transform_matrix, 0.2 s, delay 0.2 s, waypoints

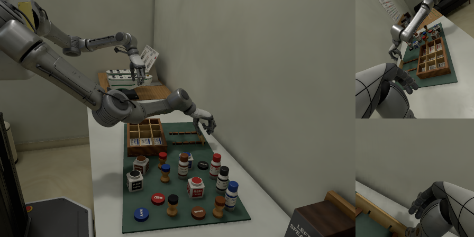R 822 -125 78, 19 -2 -98, 97 -14 19, 25, tips 15 30 134, 26 71 135, 6 72 135, -11 44 71. L 573 310 211, 0 0 -100, -34 94 0, 60, tips 12 -13 134, 26 -89 136, 7 -89 135, -11 -44 71. Base. Camera 310 -1050 636, 33 84 -43, 94 -34 7
right matrix: 0.144 0.972 0.185 0.822 0.990 -0.142 -0.024 -0.125 0.003 0.187 -0.982 0.078; gripper: 0.025; thumb: 0.015 0.030 0.134; index: 0.026 0.071 0.135; middle: 0.006 0.072 0.135; ring: -0.011 0.044 0.071
left matrix: -0.940 -0.340 -0.003 0.573 -0.340 0.940 0.000 0.310 0.003 0.001 -1.000 0.211; gripper: 0.060; thumb: 0.012 -0.013 0.134; index: 0.026 -0.089 0.136; middle: 0.007 -0.089 0.135; ring: -0.011 -0.044 0.071
base: 0.000 0.000 0.000

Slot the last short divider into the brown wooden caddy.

right matrix: 0.143 0.971 0.189 0.822 0.990 -0.140 -0.028 -0.125 0.000 0.191 -0.982 0.058; gripper: 0.015; thumb: 0.016 0.035 0.134; index: 0.026 0.066 0.135; middle: 0.006 0.066 0.135
left matrix: -0.937 -0.350 -0.005 0.573 -0.350 0.937 0.003 0.310 0.003 0.004 -1.000 0.211; thumb: 0.013 -0.013 0.134; index: 0.026 -0.089 0.135; middle: 0.006 -0.089 0.135; ring: -0.011 -0.044 0.072
base: 0.000 0.001 0.001
